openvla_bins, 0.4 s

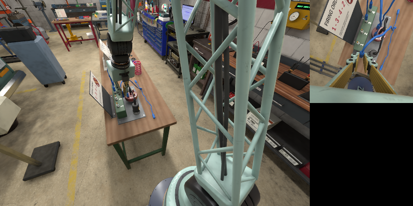R -212 -64 753, -19 55 82, 84 -34 42, 17. Camera 1585, 0 -70 -72

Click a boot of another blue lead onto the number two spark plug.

78 115 184 163 120 140 0
